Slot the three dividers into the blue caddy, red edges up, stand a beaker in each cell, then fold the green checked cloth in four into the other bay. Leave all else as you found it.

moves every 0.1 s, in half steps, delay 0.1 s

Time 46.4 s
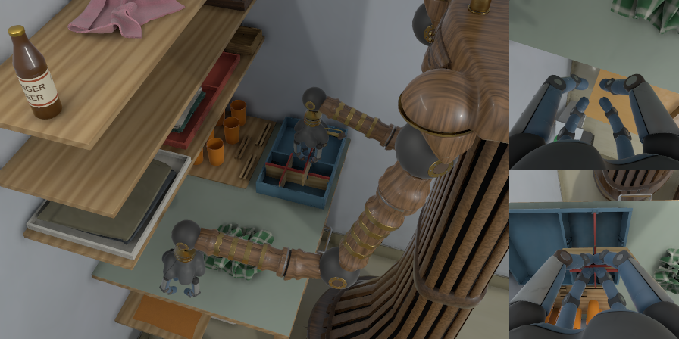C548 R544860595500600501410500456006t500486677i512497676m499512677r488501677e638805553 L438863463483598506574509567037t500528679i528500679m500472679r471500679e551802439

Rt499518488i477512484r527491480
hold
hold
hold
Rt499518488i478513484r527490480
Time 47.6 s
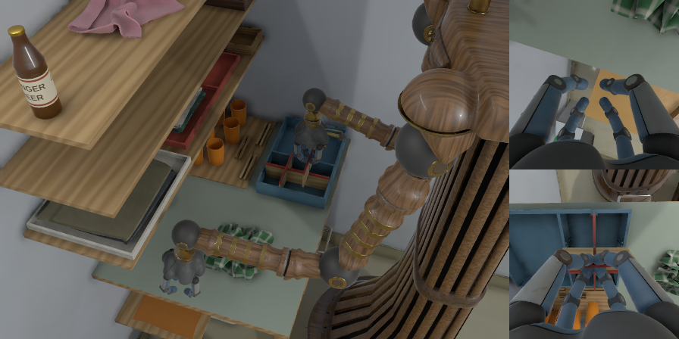C548 R544861594500600500410500456006t500486677i512498676m499512678r488501677e638805553 L438863463483598505574509567037t500528679i528500679m500472679r471500679e552802439

R503508501t499518488i478515485r527488480
R504504498501502502500
R502504499t499518488r527487480
R503508501t499518488m505471479
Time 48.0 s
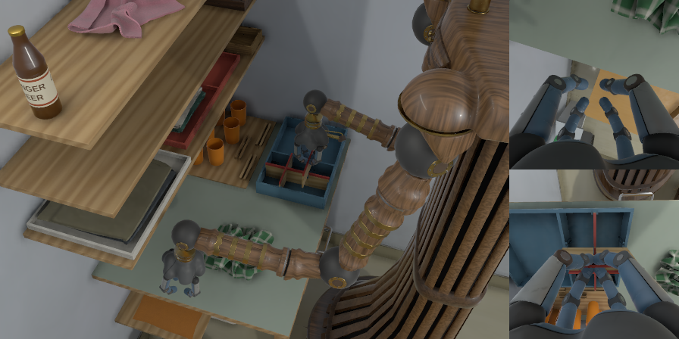C548 R544862595499600501410500456006t500486677i512498676m499512678r488501677e640805552 L438863463483598505574509567037t500528679i528500679m500472679r471500679e552802439

R503508501t499518488i478516485
R502504499t499518488
Rt499518488
Rt499518488
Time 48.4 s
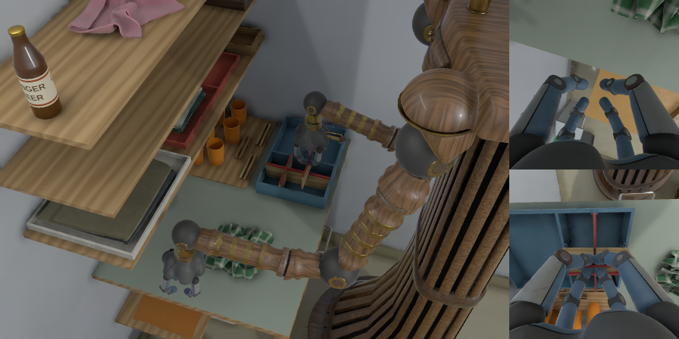C548 R544863595499600501410499457006t500486677i512498677m499512678r488501677e640805552 L438863463483598505574509567037t500528679i528500679m500472679r471500679e552802439

Rt498518488i478517484r527486479
R503504501496498502500t498518488
R503512503491498504500t498518488
R502516506491498504500t498518488
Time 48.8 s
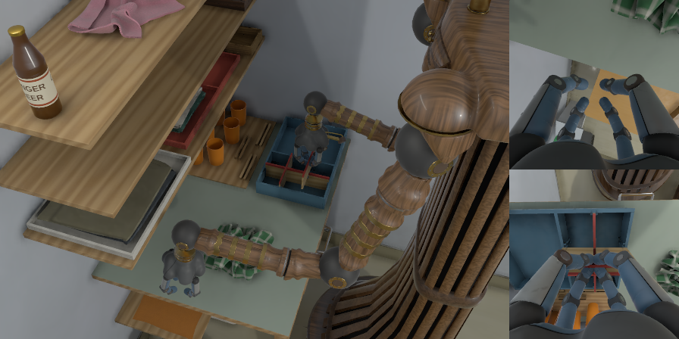C548 R544864595498600499410498456006t500486677i512498677m498512678r488501677e640805552 L438863463483598505574509567037t500528679i528500679m500472679r471500679e552802439

R502516504494498502500t498518488
R503510501t498518488
R503502503t498518488r527485479
R503502503504500500500t498518488m506471478
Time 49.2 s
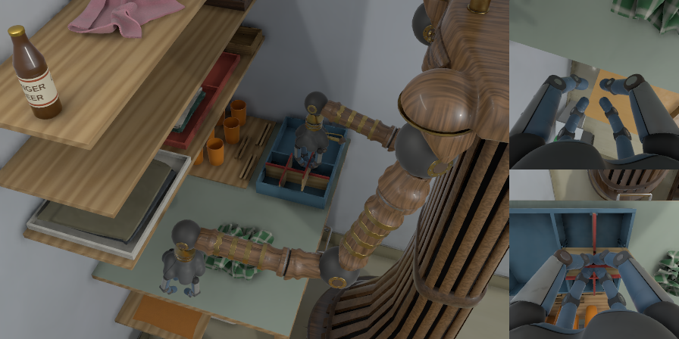C548 R544867595497600495411495455006t500486677i512498677m498512678r488501677e640805552 L438863463483598505574509567037t500528679i528500679m500472679r471500679e552802439

R501506497508500499500t498518488
R500510494508500499500t498518488
R502514495t498518488
R503514497502500499500t498518488
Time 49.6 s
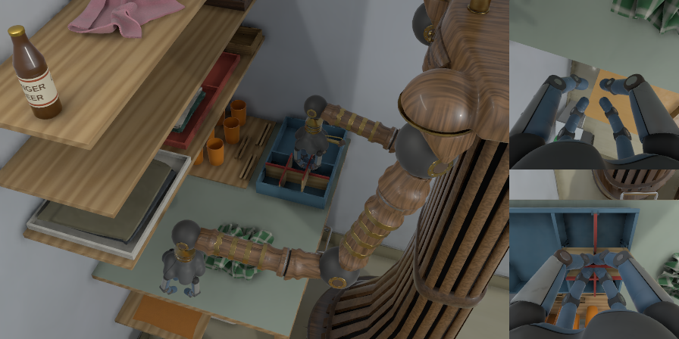C548 R544869595498600500411498455006t500486677i512498676m498512677r488501677e640804552 L438863463483598505574509567037t500528679i528500679m500472679r471500679e552802439

R501512497t498518488
R502510499t498518488r527484479
R502510499t498518488
R502506499t498518488
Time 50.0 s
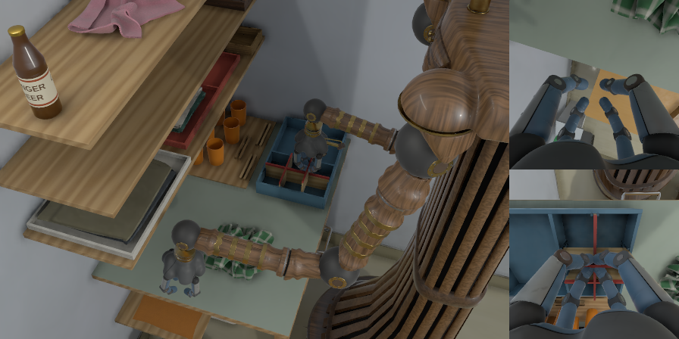C548 R544872595498600500411499455006t500486677i512498676m498512677r488501677e641804552 L438863463483598505574509567037t500528679i528500679m500472679r471500679e552802439

Rt498518488
Rt498518488
Rt498518488m507471478
Rt498518488
R502504499t499509494i488506493m504484490r516494490
R502512499500502500500t500501500i499500500m500499500r501500500
R502514499t500499500i501500500m500501500r499500500
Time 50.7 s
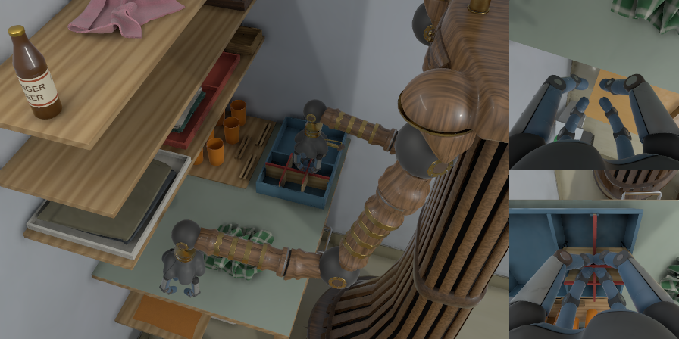C548 R544873595498600500411498455006t500486677i512498677m498512678r488501677e641804552 L438863463483598505574509567037t500528679i528500679m500472679r471500679e552802439

R503510501t500499500i502501500m500501500r499499500
R503504501t500498499i502501499m501501499r499499499
Rt500498499i503501499m501502499r498499499
R502480499t500490500i511502501m501512500r489499500
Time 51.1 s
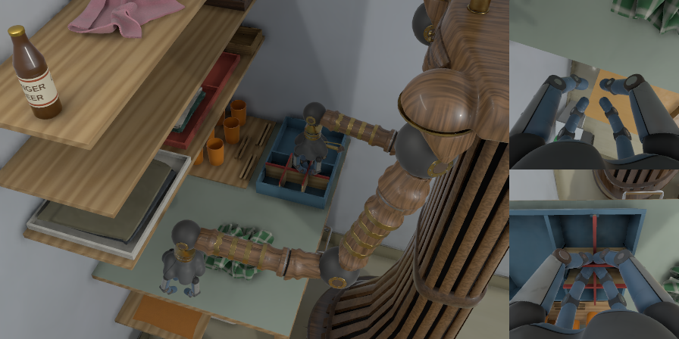C548 R544876595498600500410499456012t500483677i514497677m498514678r485501678e641804552 L438863463483598505574509567037t500528679i528500679m500472679r471500679e552802439

R500452500t500483501i520503502m502520500r481498501
R483442507502500504500t500480501i521502502m501522501r479499501
R452452520503498512500t500482501i520501501m501520501r480500501
R427470532504496520500t500483501i518500501m500518501r482500501
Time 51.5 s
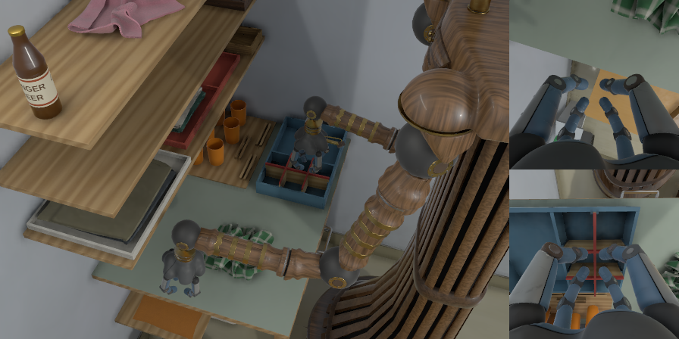C548 R542868595497600501410497456045t500467678i531500678m500531678r469500678e640805552 L438863463483598505574509567037t500528679i528500679m500472679r471500679e552802439

R412488539506494526500t500483501i518500501m500518501r482500501
R407500541508494529500t500486500i516500500m500515500r485500500
R407502541508496529500t500492500i510500500r490500500
R407502543508496529500
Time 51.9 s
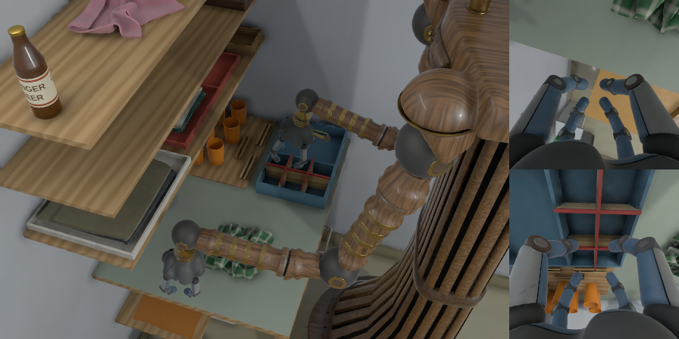C548 R526864602482598504413486452083t500448679i550500679m500550679r450500679e631806555 L438863463483598505574509567037t500528679i528500679m500472679r471500679e551802439

R407502543509494531500
R407502541509494531500
R407500541510496528500
R407502541510496528500
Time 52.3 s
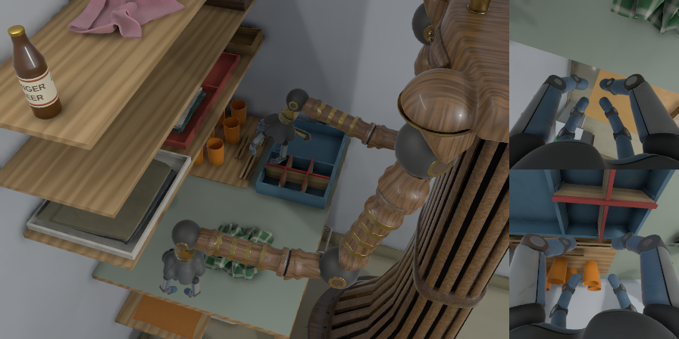C548 R504865612461592508420471447095t500443679i557500679m500557679r443500679e622807559 L438863463483598505574509567037t500528679i528500679m500472679r471500679e552802439

R409502542509496531500
R420502537507496527500
R440500527507496521500
R465500515504498514500
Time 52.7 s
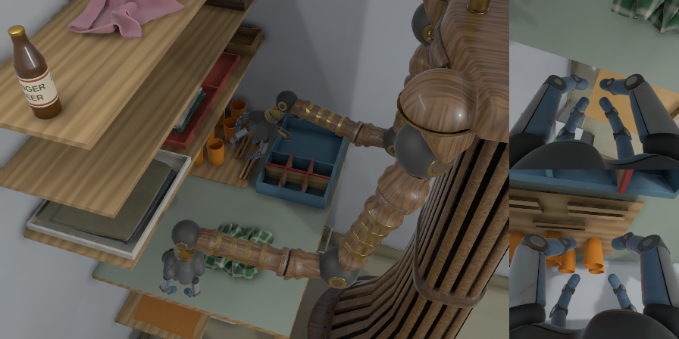C548 R480865622442580511430458442095t500443679i557500679m500557679r443500679e613807563 L438863463483598505574509567037t500528679i528500679m500472679r471500679e552802439

R489500505
hold
hold
hold
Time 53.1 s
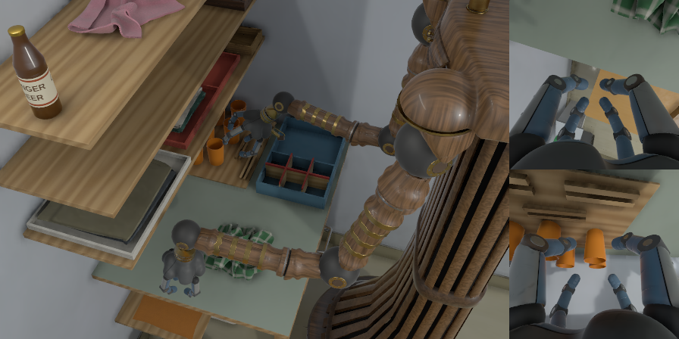C548 R475865624437577512433455441095t500443679i557500679m500557679r443500679e610807564 L438863463483598505574509567037t500528679i528500679m500472679r471500679e552802439

R476508504501500497500t500505500i495500500m500495500r505500500
R447516509500500494500
R429518512498500490500t500505500i495500500r505500500
R426520514496500486500t500505500i495500500m500495500r505500500
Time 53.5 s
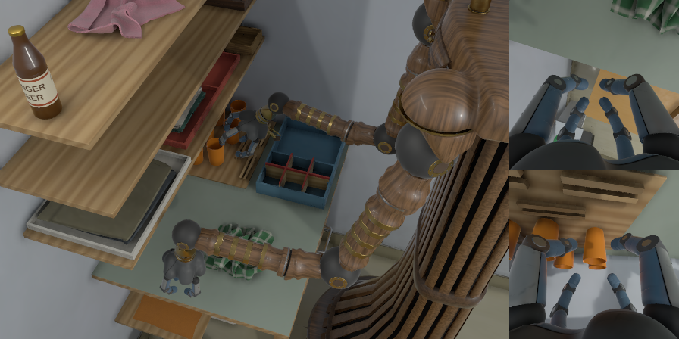C548 R469867625439578512432456441088t500446679i554500679m500554679r446500679e604806566 L438863463483598505574509567037t500528679i528500679m500472679r471500679e552802439

R429524512498500484500t500505500i495500500r505500500
R442528511499500481500t500505500i495500500m500496500r505500500
R467530505497500477500t500505500i495500500m500496500r505500500
R490528502495502478500t500505500i495500500m500496500r505500500
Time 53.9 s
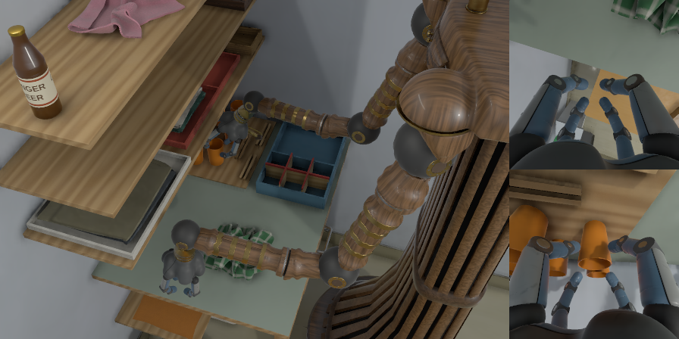C548 R454874628448585510428463442077t500452679i548500679m500549679r452500679e583801573 L437863463483598505574509567037t500528679i528500679m500472679r471500679e552802439

R500516500498502486500t500505500i495500500m500496500r505500500
Rt500505500i495500500m500496500r505500500
R504498498t500505500i500501500m500496500r501500500
Rt500503499i496500499m500496499r504500499
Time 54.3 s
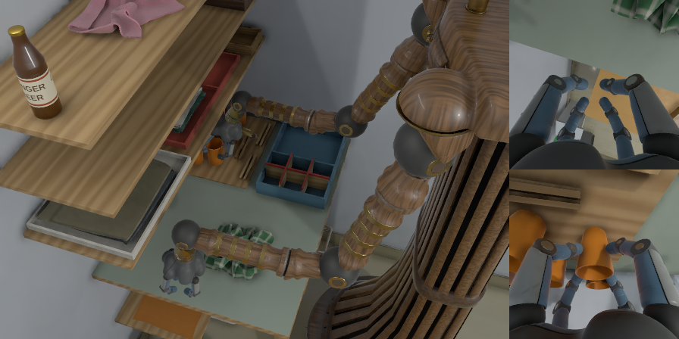C548 R453878628458590509424470443068t500458679i543500679m500545679r456500679e575798576 L438863463483598505574509567037t500528679i528500679m500472679r471500679e552802439

Rt500508496i487500495m500488495r513500495
R506496500499500503500t500513494i478499492m500480492r521500492
R523478497502500510500t500515494i477499491m500478492r523500491
R544460492504500520500r521500492
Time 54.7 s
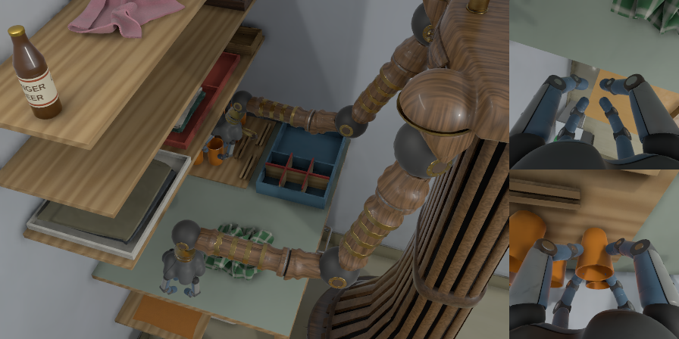C548 R453878628458590508424470443064t500459678i542500678m500543678r458500678e576798576 L438863463483598505574509567037t500528679i528500679m500472679r471500679e552802439

R572454485505500522500m500480493
R590454482503500518500
R596458480
R594464476
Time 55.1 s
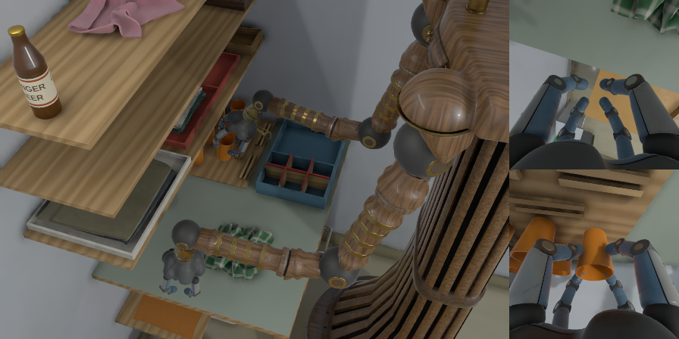C548 R467868625446583511428462442063t500460678i542500678m500542678r459500678e597805568 L438863463483598506574509567037t500528679i528500679m500472679r471500679e552802439

R591468469499500498500
R587470460498502494500
R586468451498504494500
R587470449498504494500
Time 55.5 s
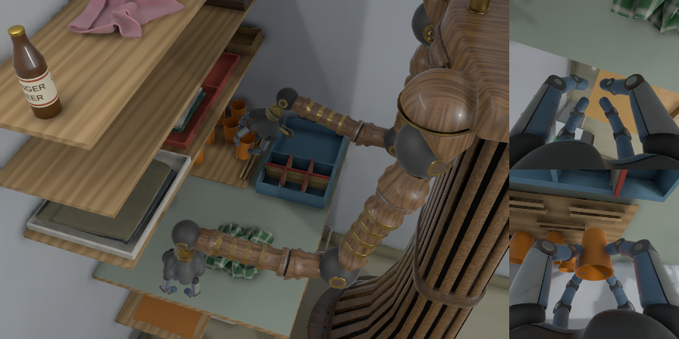C548 R487861618447584511427462443063t500460678i542500678m500542678r459500678e616807561 L438863463483598505574509567037t500528679i528500679m500472679r471500679e552802439

R589474448497504493500
R589480448497504493500
R589490448497504493500
R589496448497504493500
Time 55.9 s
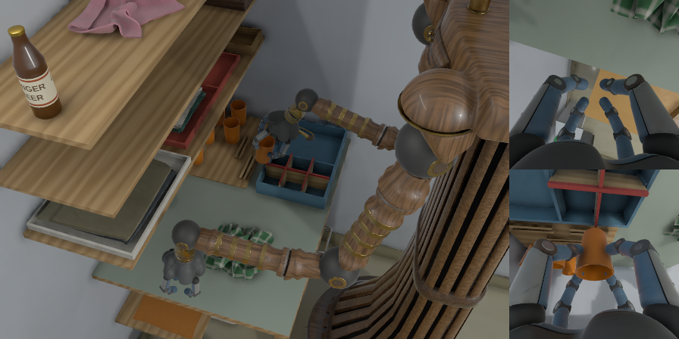C548 R506855607451586512424465446063t500460678i542500678m500542678r459500678e634806554 L438863463483598506574509567037t500528679i528500679m500472679r471500679e552802439

R591500447496504491500
R593502446498504490500
R590502445499504492500
R591502447497506493500
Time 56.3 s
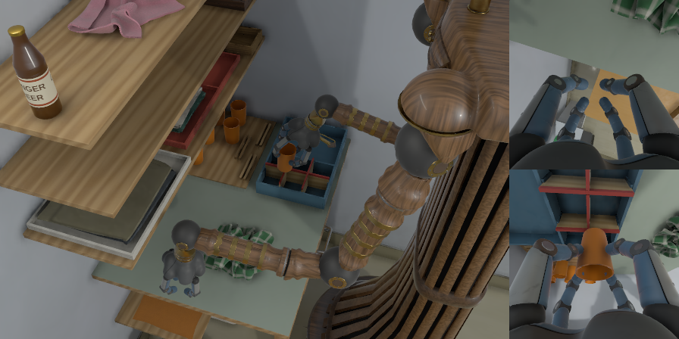C548 R526855596457589512420469449063t500460678i542500678m500542678r459500678e653801548 L438863463483598505574509567037t500528679i528500679m500472679r471500679e551802439

R589502448497506493500e573462463
R584502452497504493500
R566500460498502494500i478498491m499481493r520501492
R547500472498502496500
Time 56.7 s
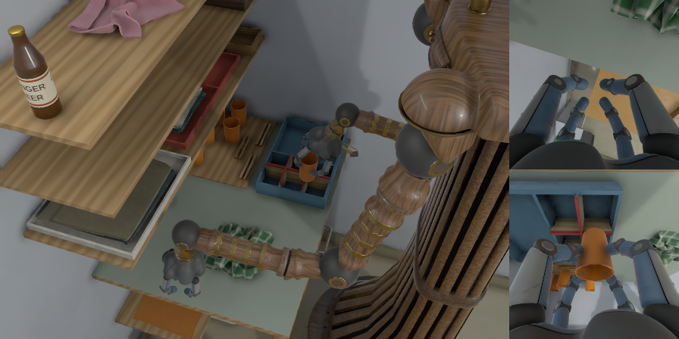C548 R545856584462592512416472453063t500460678i542500678m500542678r459500678e670792540 L438863463483598506574509567037t500528679i528500679m500472679r471500679e551802439

R524502486
hold
hold
hold
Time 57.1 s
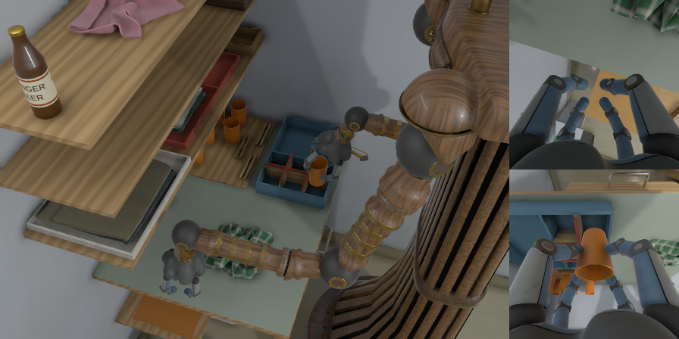C548 R551856580464592512416473454063t500460678i542500678m500542678r459500678e675788538 L438863463483598506574509567037t500528679i528500679m500472679r471500679e551802439

R502522499499500498500
R501544497498500496500
R499554498498500494500
R499554498499500492500
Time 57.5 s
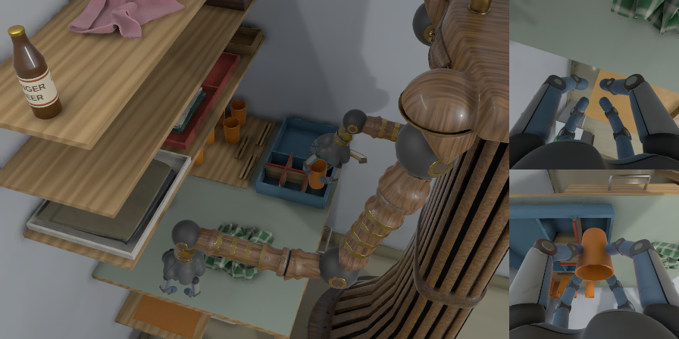C548 R551860580465593512415474454063t500460678i542500678m500542678r459500678e674789539 L438863463483598505574509567037t500528679i528500679m500472679r471500679e551802439

R499550498498500490500
R497544499495500489500
R499538498495500489500
R499530498496500491500
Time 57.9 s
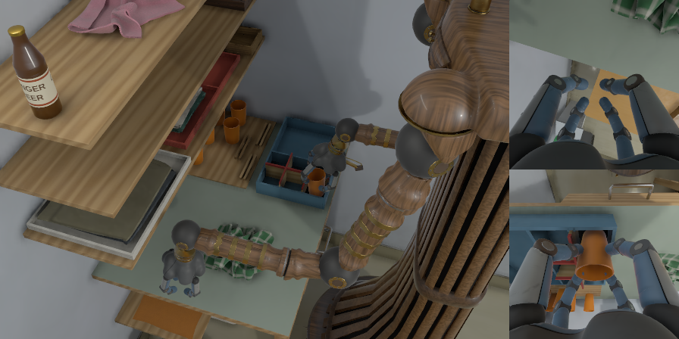C548 R550873580472596510413479455063t500460678i542500678m500542678r459500678e669793541 L438863463483598505574509567037t500528679i528500679m500472679r471500679e551802439

R500516500
hold
hold
hold
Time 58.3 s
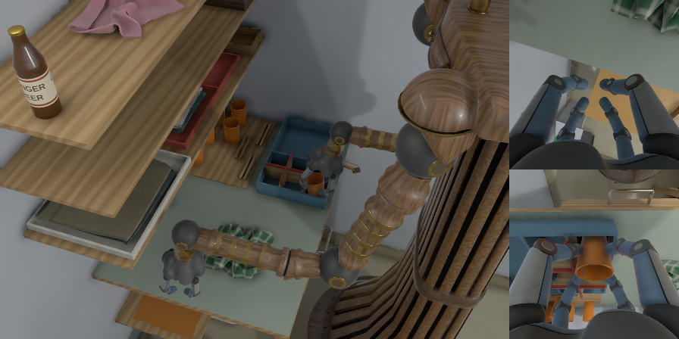C548 R550877580476597508413482455063t500460678i542500678m500542678r459500678e665795542 L438863463483598505574509567037t500528679i528500679m500472679r471500679e551802439

R502494499t500511496i483498494m499486496r515501495
R502486499t500504499i494499499m500495499r505500499
R502462499t500499500i501500500m500501500r499500500
R501438502t500499500i501500500r499500500e500500494
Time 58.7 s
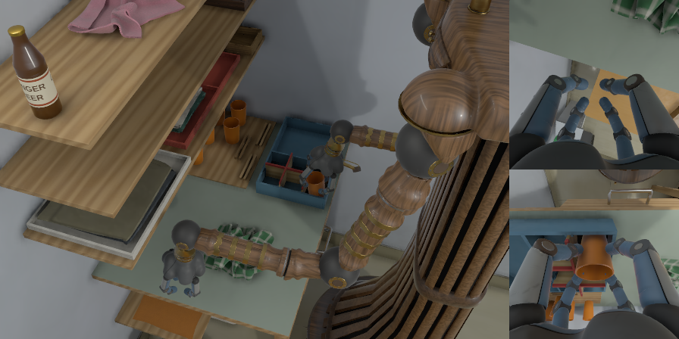C548 R550875579476597508413482455065t500459679i543500679m501543678r458500679e666795542 L438863463483598505574509567037t500528679i528500679m500472679r471500679e551802439

R493428514501500502500t500498499i501500499m500501499r498500499
R477434529502500506500t500498500i502500500m500502500r498500500
R455462553504500509500t500494500i505500500m500506500r494500500
R440492575505502511500t500488500i511500500m500512500r489500500
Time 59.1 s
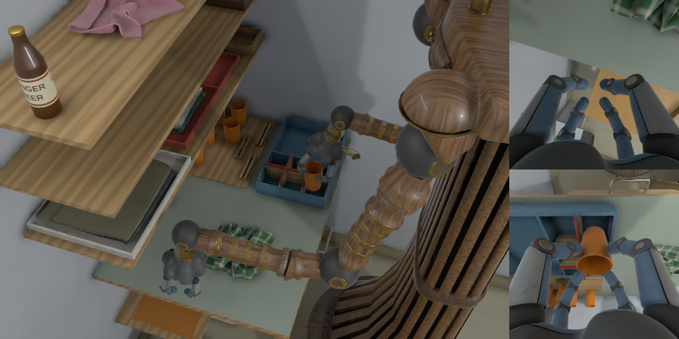C548 R548861582474596509413481455069t500456678i544500679m501545678r456500678e664795542 L438863463483598506574509567037t500528679i528500679m500472679r471500679e551802439

R432506582504502514500t500488500i512500500m500512501r488500500
R432508582504500516500m499507501
R434506581506502515500
R435504583506502515500
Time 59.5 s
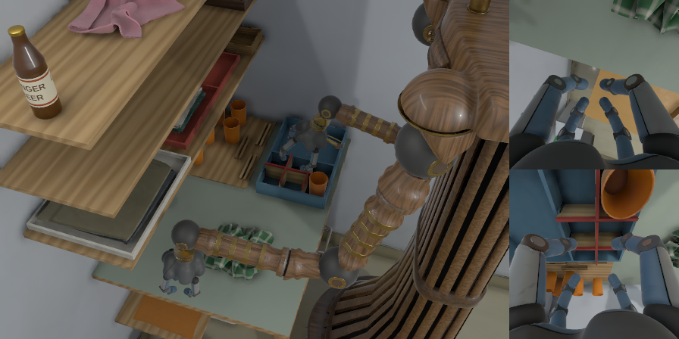C548 R533861600465593512415474454093t500444679i556500679m500557679r444500678e652801547 L437863463483598505574509567037t500528679i528500679m500472679r471500679e551802439

R435506583506502515500
R434506581506502515500
R434506581506502515500
R434506581506502515500
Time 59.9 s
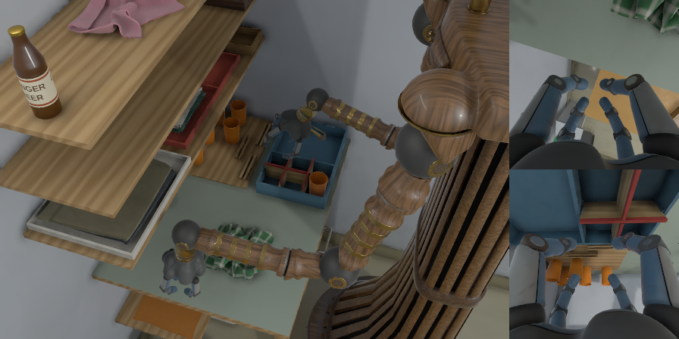C548 R515863621455588516418466454095t500443679i558500679m500557679r443500678e637805553 L438863463483598505574509567037t500528679i528500679m500472679r471500679e552802439

R434506581506502515500
R434504581506502515500
R436506581506502515500
R438506575506502515500
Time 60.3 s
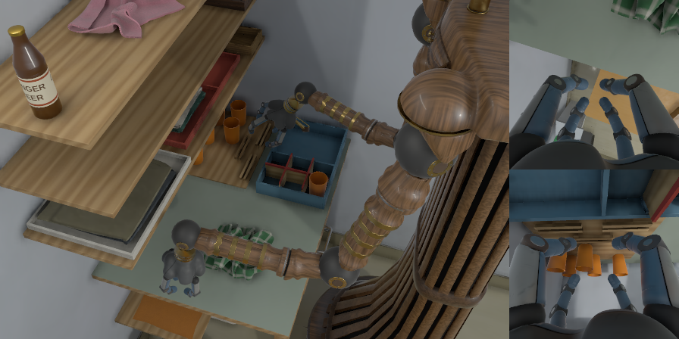C548 R500864639446582520421459454095t500443679i558500679m500557679r443500678e622807560 L438863463483598505574509567037t500528679i528500679m500472679r471500679e552802439

R450504562505502513500
R466502542504502509500
R485500521
hold
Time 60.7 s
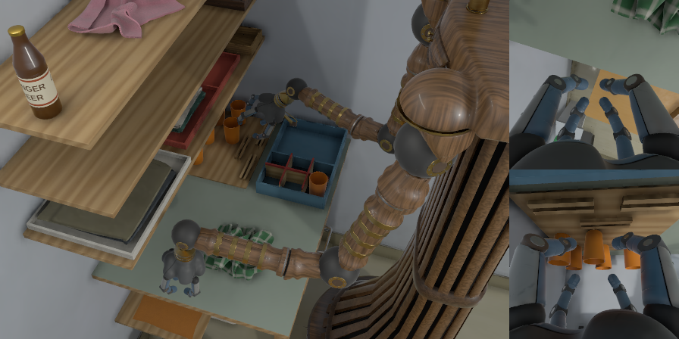C548 R489865652440577522424454453095t500443679i558500679m500557679r443500678e610807566 L438863463483598505574509567037t500528679i528500679m500472679r471500679e552802439

R504498498
hold
R498500501t500502500i497500500m500497500r502500500
R477506507499500498500t500504500i495500500m500495500r504500500
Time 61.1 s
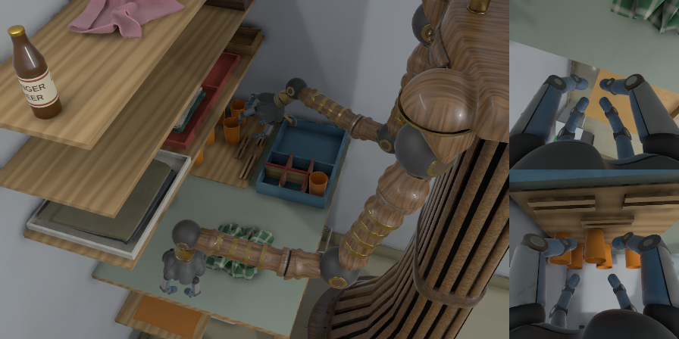C548 R489865652440577523424455453095t500443679i558500679m500557679r443500678e610807566 L438863463483598505574509567037t500528679i528500679m500472679r471500679e552802439

R453512517498500494500t500504500i495500500m500495500
R436518522498500490500t500504500i495500500m500495500r504500500
R428522525496500486500t500504500i495500500m500495500r504500500
R432524524496502484500t500504500i495500500m500495500r504500500
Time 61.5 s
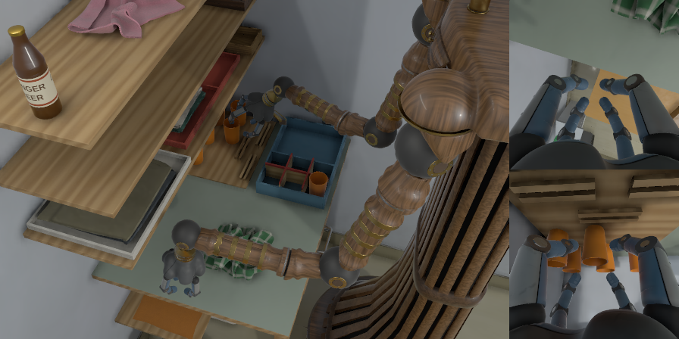C548 R478869656444580521422458454083t500448679i552500679m500551679r447500678e599805571 L438863463483598505574509567037t500528679i528500679m500472679r471500679e552802439

R444526521494502481500t500504500i495500500m500495500r504500500
R468530511493500479500t500504500i495500500m500495500r504500500
R490528502493500479500t500504500i495500500m500495500r504500500
R502516499495500487500t500504500i495500500m500495500r504500500
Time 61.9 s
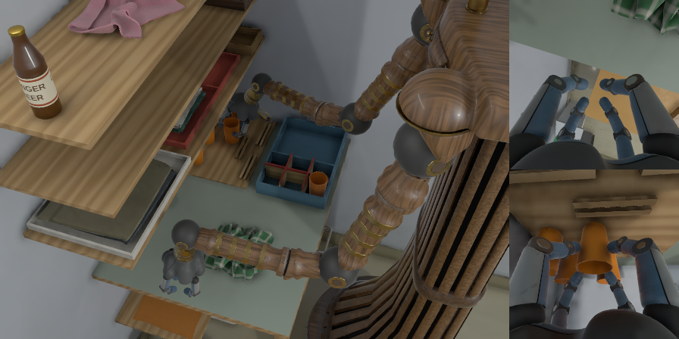C548 R468877660456588517416467456072t500453679i546500679m500545679r452500678e580799581 L438863463483598505574509567037t500528679i528500679m500472679r471500679e552802439

R504502498498500494500t500504500i495500500m500495500r504500500
R504498498t500499500i495500500m500499500r504500501
Ri500500499
Rt500506498i492500497m500491497r506500498
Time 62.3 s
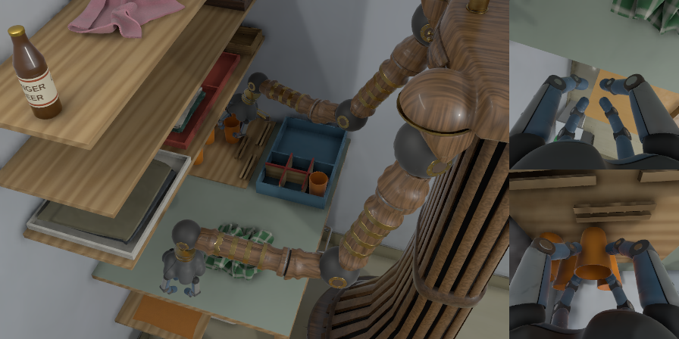C548 R468878660460590515415470457068t500455679i542500679m500543679r455500679e576797583 L438863463483598505574509567037t500528679i528500679m500472679r471500679e552802439

R503496497501500502500t500512496i484500493m500482493r515500494
R520478492504500509500t500517494i477500491m500476490r522501491
R543460484508500518500m500478491r520501492
R565454475508500520500
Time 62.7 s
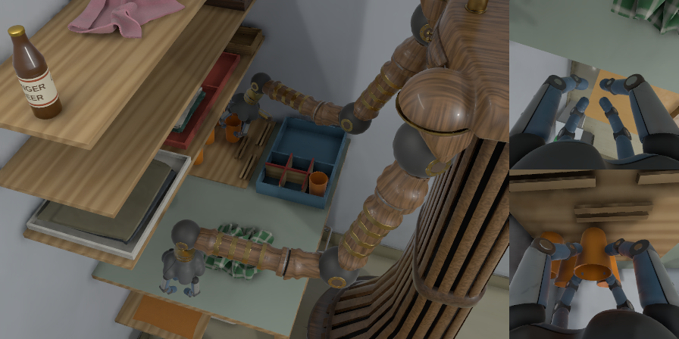C548 R471875659456588517416467456063t500457678i541500678m500540678r458499678e579798581 L437863463483598505574509567037t500528679i528500679m500472679r471500679e552802439

R582454468505500517500
R589458465502500510500
R589466463
R586474456499498498500
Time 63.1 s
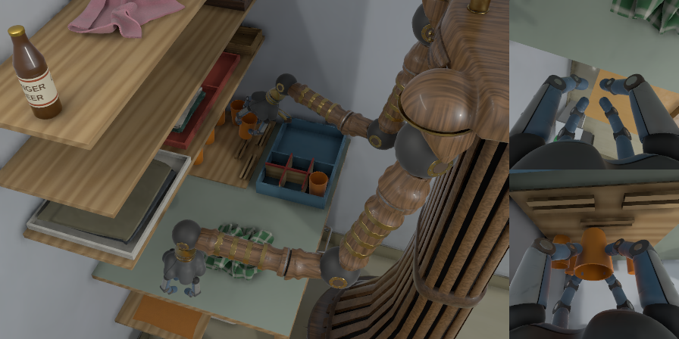C548 R488865651448583521420461455063t500457678i540500678m500540678r458499678e601806570 L438863463483598506574509567037t500528679i528500679m500472679r471500679e552802439

R583478450498498496500
R583480444498498494500
R581480440497498493500
R581480440497498493500
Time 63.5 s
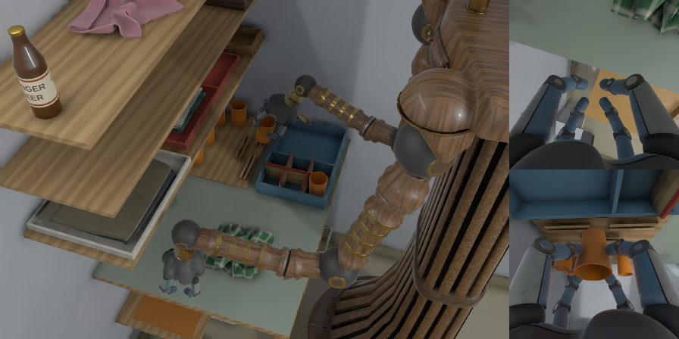C548 R504861642450584520419463455063t500457678i540500678m500540678r458499678e620807561 L438863463483598505574509567037t500528679i528500679m500472679r471500679e552802439

R581482440497498493500
R581484440497498493500
R581484440495498493500
R581484438495498493500
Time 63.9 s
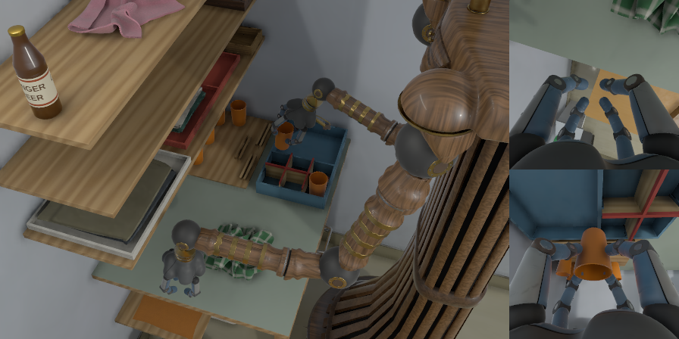C548 R522857628455587518418466454063t500457678i540500678m500540678r458499678e637805553 L438863463483598505574509567037t500528679i528500679m500472679r471500679e552802439

R582488438497498493500
R583494440497498493500e572472459
R583500440497498493500e569470458
R581502440497498493500e571466462
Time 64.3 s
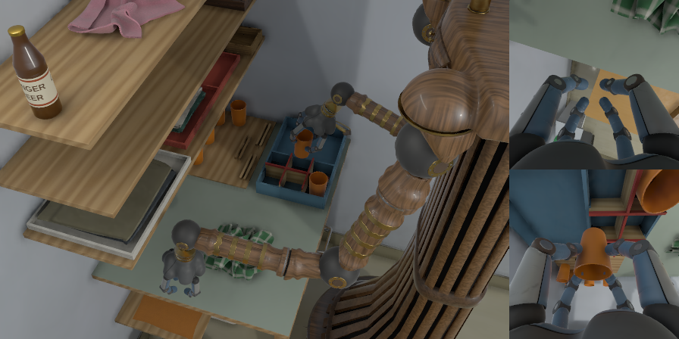C548 R542855613459590515416470454063t500457678i540500678m500540678r458499678e654800545 L438863463483598505574509567037t500528679i528500679m500472679r471500679e551802439

R577502444497498493500e572462476
R560502456i478499491r519502493e560466488
R542502470497500497500
R522502484497500497500
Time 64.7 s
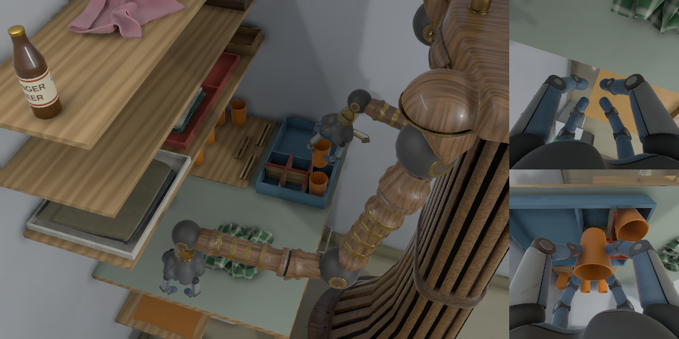C548 R557856602463592513416473454063t500457678i540500678m500540678r458499678e670792538 L438863463483598506574509567037t500528679i528500679m500472679r471500679e551802439

hold
R502500499
hold
R503502501
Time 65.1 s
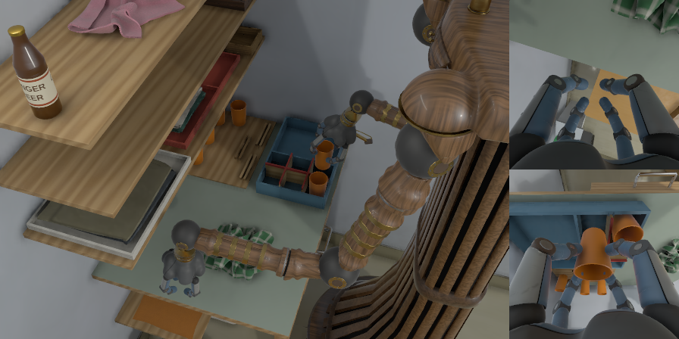C548 R558856601464593512415473454063t500457678i540500678m500540678r458499678e672790537 L438863463483598505574509567037t500528679i528500679m500472679r471500679e551802439

R503522503
R502544504498498496500
R502554504498498494500
R500554504499500492500
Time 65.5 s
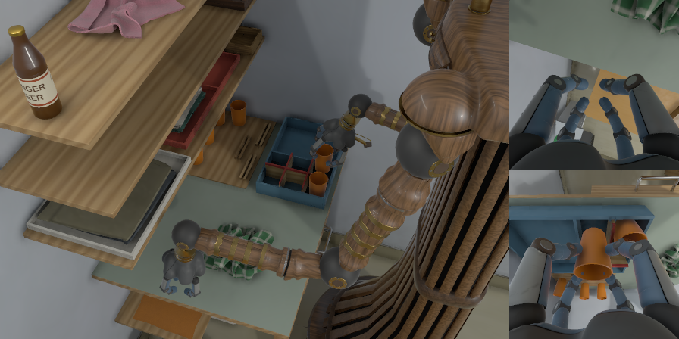C548 R558863601466593511415474454063t500457678i540500678m500540678r458499678e671791538 L438863463483598506574509567037t500528679i528500679m500472679r471500679e551802439

R500550504498500490500
R499542503496500491500
R501536502496500491500
R501530502498500490500
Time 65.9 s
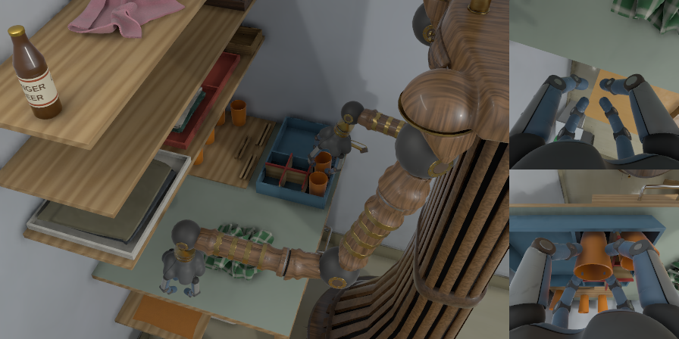C548 R558874602472596509414479454063t500457678i540500678m500540678r458499678e667794541 L438863463483598505574509567037t500528679i528500679m500472679r471500679e551802439

R503518501
hold
hold
Rt500516494i478498491m500480492r518502494
Rt500512496i483499494m500484495r514502496
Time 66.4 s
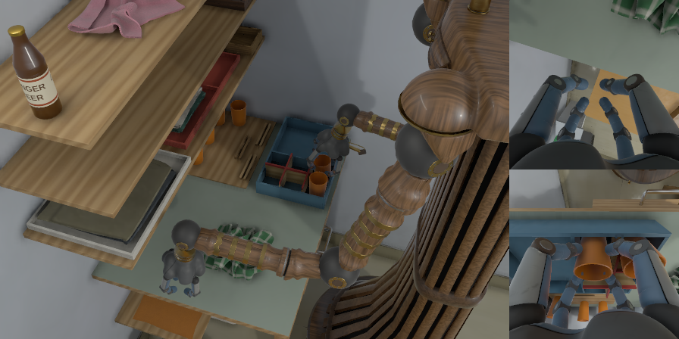C548 R558877602476597508413482454063t500457678i540500678m500540678r458499678e664796543 L438863463483598505574509567037t500528679i528500679m500472679r471500679e551802439

R500494500t500504499i494500499m500495499r505501499
R500486500t500499500i501500500m500501500r499500500
R502462499t500499500
R500438500t500498499i501500499m500501499r498500499
